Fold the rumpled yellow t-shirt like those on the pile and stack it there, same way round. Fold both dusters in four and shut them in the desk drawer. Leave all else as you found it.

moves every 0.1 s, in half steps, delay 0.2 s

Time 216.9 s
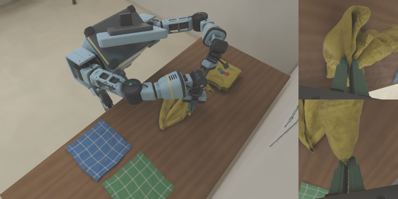C553 R565739410500600490599499487005e490701409 L588732460474591468429459443006e591696552

R484470496516520494500 L511480488488530483500
R484470496517522496500 L511478488488528483500
R484470496517522496500 L511478488488528483500
R484470496517520496500 L509478488488528483500
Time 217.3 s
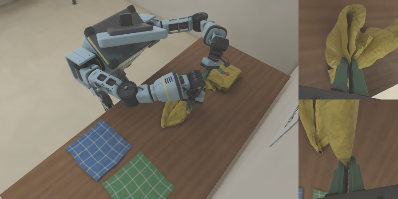C553 R562732409503600502596498472005e486700404 L590728457478591465413465464005e591696550

R485470494518520494500 L509478488488530483500
R485470494518520494500 L511478488488530483500e498490493
R485472494515520496500e476492480 L511480488490528483500
R488476497513516497500 L509484490491522486500
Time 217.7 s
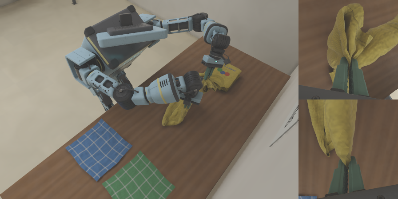C553 R558725408509598515590499456005e481699400 L592723454482590461404475487005e591694548

R492482498509512498500 L506488493492516490500
R496490499504506499495
R498498500502502499500 L502498500
hold
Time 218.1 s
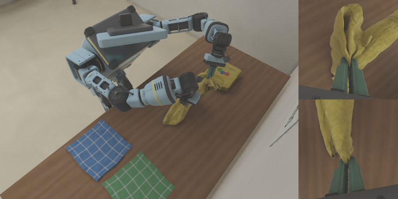C553 R556721407513597522584501446005e478698397 L594720452484589458401484503005e591694548

hold
hold
hold
hold
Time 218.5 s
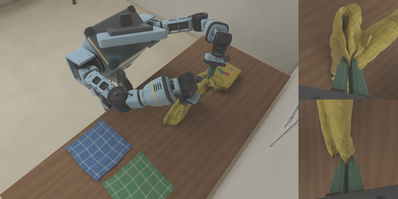C553 R556721407514596523584501446003e478699397 L594720452484589458401484503005e591694548

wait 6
L500500500500502498509
L503500503
L506500508498502500509
L508498508496502501500
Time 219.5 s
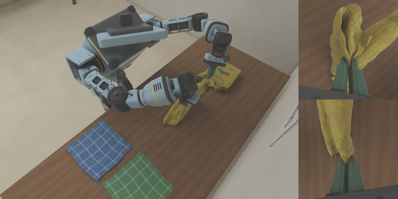C553 R556721407514596523584501446003e478699397 L594720452484589458401484504006e591694548

L508498508
L508500508498502500500
L508500508498502500500
L508500508498502500500
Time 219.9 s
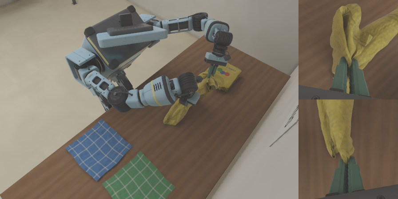C553 R556721407514596523584501446003e478699397 L596720454483588456401484506006e591695550

L508500508496502499500
L508500508496502499500
L510500509498502500500
L508498508498502500500
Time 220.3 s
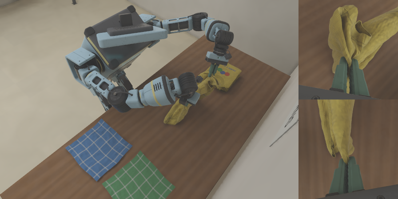C553 R556721407514596523584501446003e478699397 L597720456483587454401485508006e591696552

L508498508498502500500
L508500508498502500500
L510500509498502500500
L510500509496502499500
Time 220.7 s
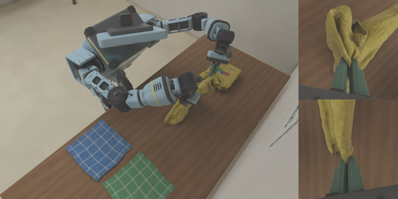C553 R556721407514596523584501446003e478699397 L599720457482586453402485509006e591697554

L508500510
L508500510498502501500
L508498508498504501500
L508500508498502500500
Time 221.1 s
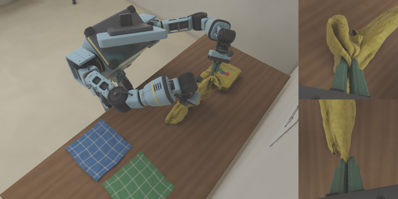C553 R556721407514596523584501446003e478699397 L601720459482585451402485511006e592698556

L508500508498502500500
L508498508496502499500
L506498508
L505500505
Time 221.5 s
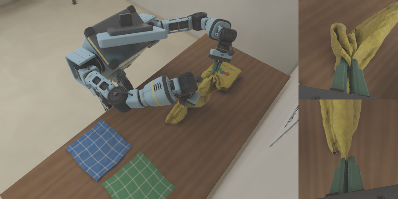C553 R556721407514596523584501446003e478699397 L603719461480584449402485513006e592699558

hold
L502500500500500500500
hold
hold
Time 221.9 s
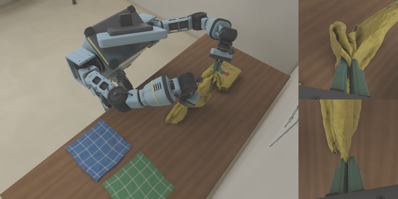C553 R556721407514596523584501446003e478699397 L603719461480584449402485514006e592699558

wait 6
L505500505498502500500
L508498508
L510498509496500499500
L508500508496500499500
L508500508496502499500
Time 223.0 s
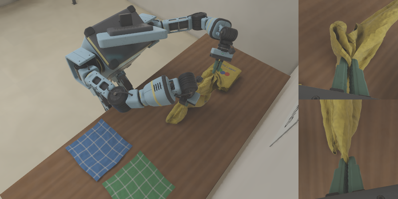C553 R556721407514596523584501446003e478699397 L604719462479583448402485515006e592700560

L508500508
L510500509498502500500
L510498509496502499500
L510498511496500499500
